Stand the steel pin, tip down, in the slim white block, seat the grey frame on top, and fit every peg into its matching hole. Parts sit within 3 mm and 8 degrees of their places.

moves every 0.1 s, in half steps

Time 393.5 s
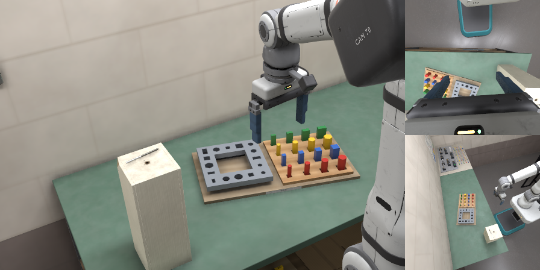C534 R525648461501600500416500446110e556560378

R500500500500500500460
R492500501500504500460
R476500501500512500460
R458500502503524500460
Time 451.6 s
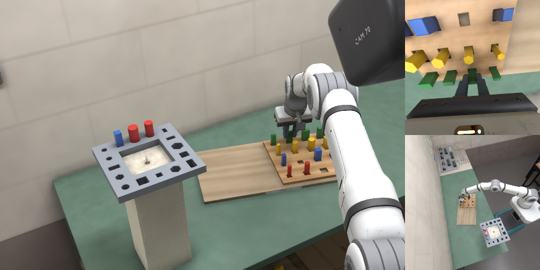C534 R549729573496595530401500486019e555634471

R498450496
R493430492
R479418478500498500500
R457414455500494500500
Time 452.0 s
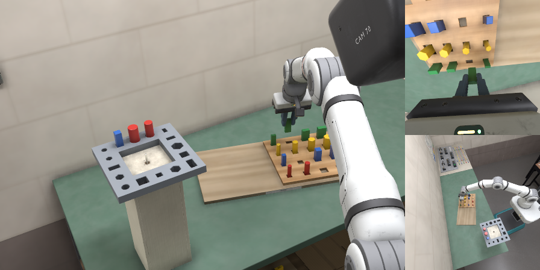C534 R546714569496595531401500485019e554623467

R438416434500492500500
R429420422500492500500
R426424419498492499500
R425426418497492500500
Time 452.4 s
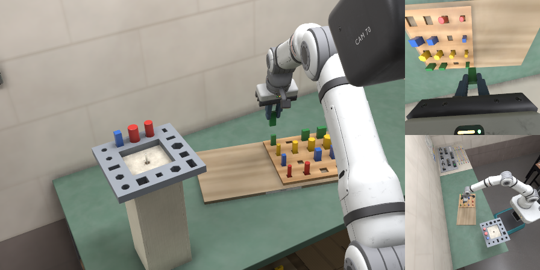C534 R531697552494595531402501479019e548601454

R425426418499492502500
R425426418500492500500
R425426418498492499500
R423426420497492500500
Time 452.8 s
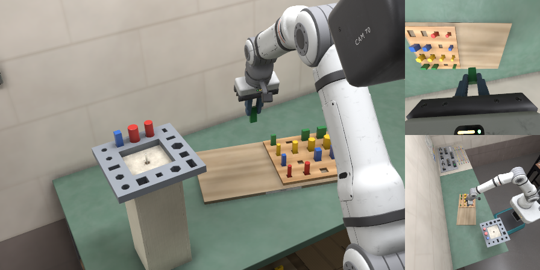C534 R515681534493595530404501473019e542585438

R423426420499492502500
R425426418500492500500
R425426418500492500500
R423426420497492500500
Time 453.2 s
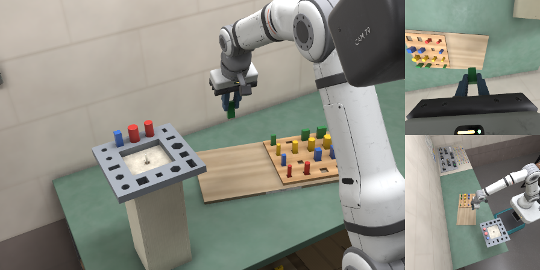C534 R499665517491595530405501468019e539574422

R423426420497490500500
R423428420500490500500
R422428419500492500500
R422428419499492502500
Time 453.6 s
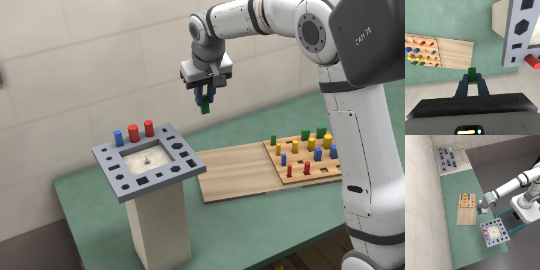C534 R482649499489595530408501462019e537568408

R420436417499492502500
R418446413500492500500
R427478422498492499500
R446522443
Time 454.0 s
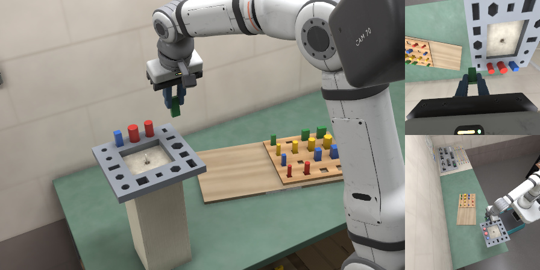C534 R467641481488595529410502456019e536565398

R470550470499496502500
R489550488
R498532496
R500512500
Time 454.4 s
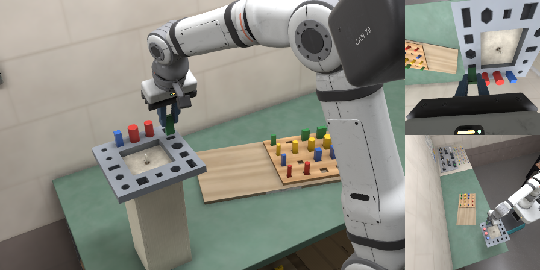C534 R464650478487595528411501455019e534566399

hold
hold
hold
R500510503
R500520503499500502500
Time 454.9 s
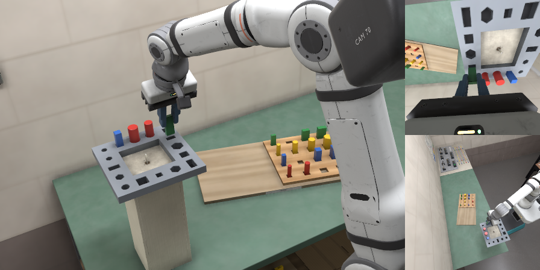C534 R464651479487595529411501455019e534566399

R500522503
R500520500
R500518500
R499520502
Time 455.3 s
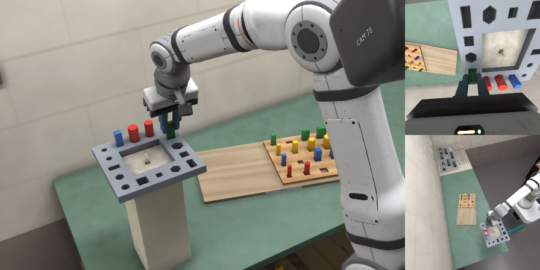C534 R464656479486595528411500455019e533566400

R500510500
hold
hold
R500502500500502500517
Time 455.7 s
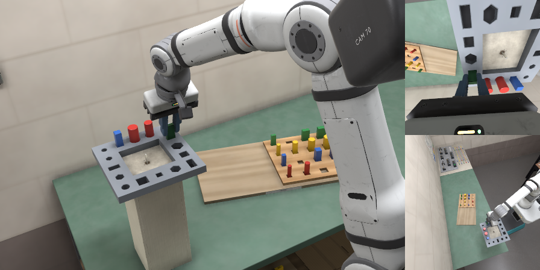C534 R464657479486595528411500455019e533567401

hold
R500502500500500500500
hold
hold
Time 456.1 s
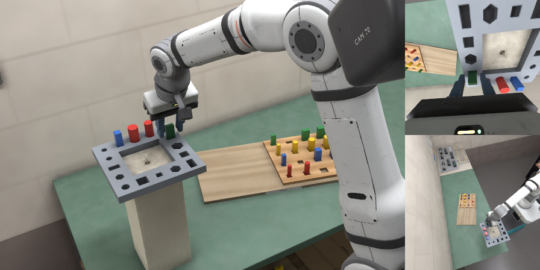C534 R464657479486595528410500456036e533567401

hold
R500496500
R500482500
R503466500
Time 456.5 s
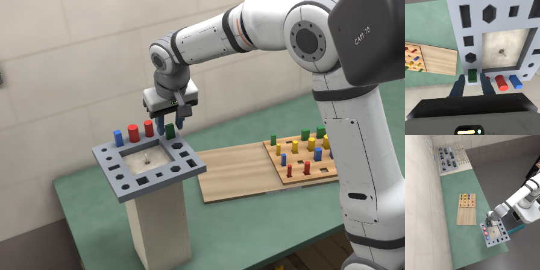C534 R464655479486595528410500456036e533566400

R507452503
R517450511
R545470534498502499500
R575496553498506499500
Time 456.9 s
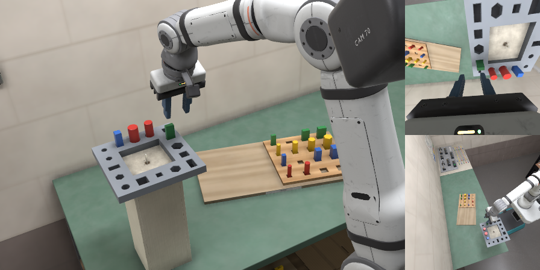C534 R471647484487595528410500457036e536565399

R592522567497506500500
R597538568496506499500
R597550568497508497500
R594558568498508499500
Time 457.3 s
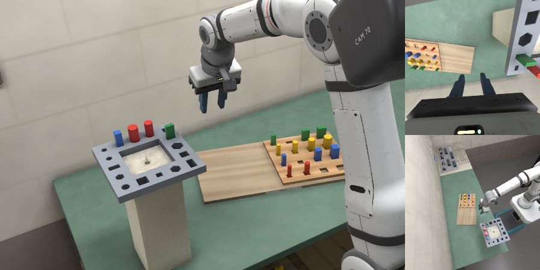C534 R492656499488596526408499462036e540567406

R594560566497506497500
R594560566497506497500
R592560567498508499500
R592560567498508499500
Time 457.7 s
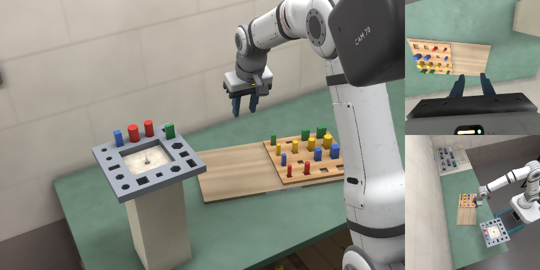C534 R512669514490597524406499466036e543571418

R592558564497508497500
R592558564497508497500
R591560566498506499500
R592560567498506499500
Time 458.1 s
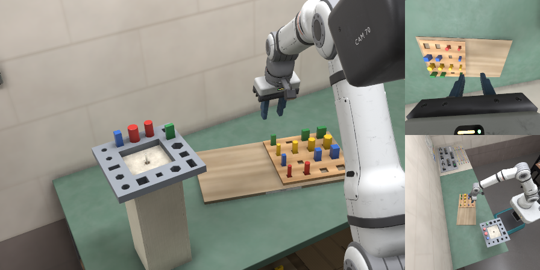C534 R531682529492597522404499471036e548579433

R594558566497508497500
R592558564497508497500
R592560564498506499500
R592560567498506499500
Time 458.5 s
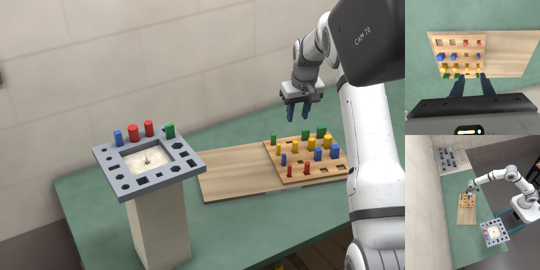C534 R551695543494598520403499476036e556592448

R592560567498508499500
R591560566498508499500
R590560563497506497500
R586562559497506497500
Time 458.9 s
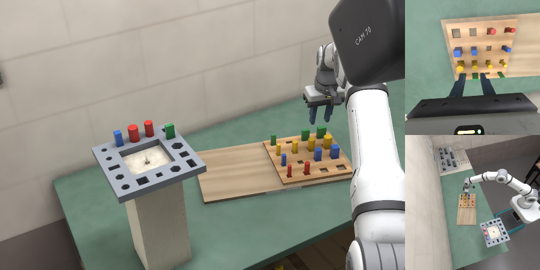C534 R571708558496598517402500481036e565611461

R565568547
R540570530501504498500
R519558515
R503542505
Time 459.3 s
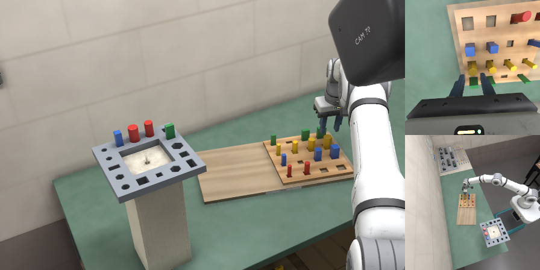C534 R579722564497599517401500483036e571627468

R500520500
R498506499
hold
hold
R499514502
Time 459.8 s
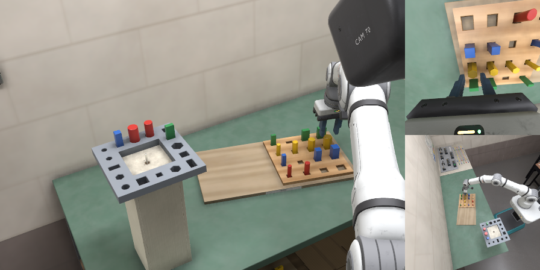C534 R579724563497598517401500483036e571629469

R499528502500498500500
R499534502
R499530502
R498516499
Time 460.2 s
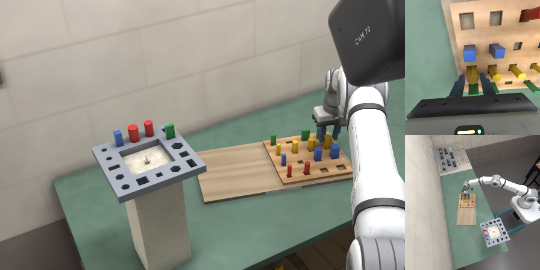C534 R578730564497599517402500482036e571633470

hold
R500500500
hold
R500500500499500502479
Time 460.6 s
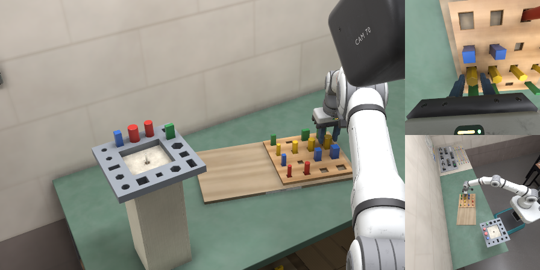C534 R578731564497598517402500482036e571634470

hold
R501500498500500500500
hold
hold
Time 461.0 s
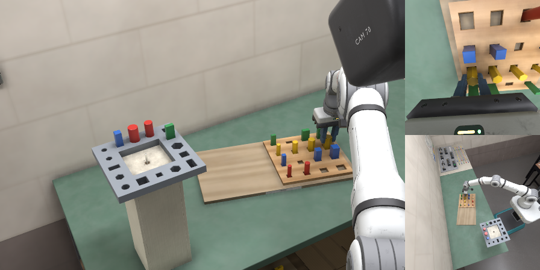C534 R578731564497599517402500482023e571634470

R500500500
R500496500
R500480500
R498460499
R494438495
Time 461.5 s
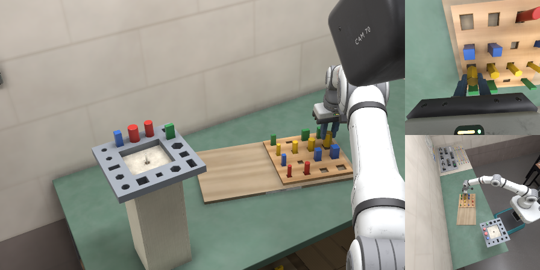C534 R578725564497599517402500482023e571631469

R486422489
R461416468500498500500
R438418447500494500500
R421424433500494500500
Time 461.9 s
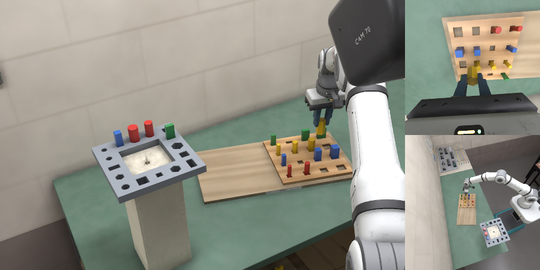C534 R568708555497598518402500480023e566613462

R414430428497494500500
R410434427497494500500
R410434427500492500500
R411432425500492500500
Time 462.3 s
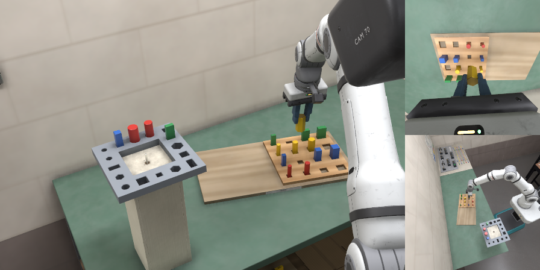C534 R549693539496598517403501475023e557593449

R411432425499494502500
R410434427499494502500
R410434427497494500500
R410434427497492500500
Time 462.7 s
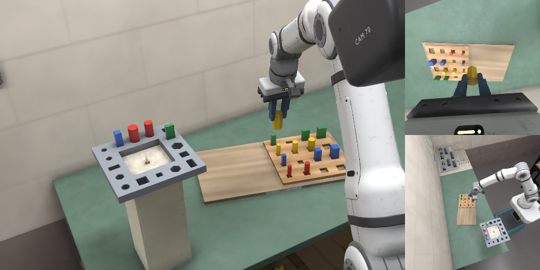C534 R530679523495598517404500471023e549580434

R410434427499492502500
R410432427500494500500
R410432427500494500500
R410434427499494502500
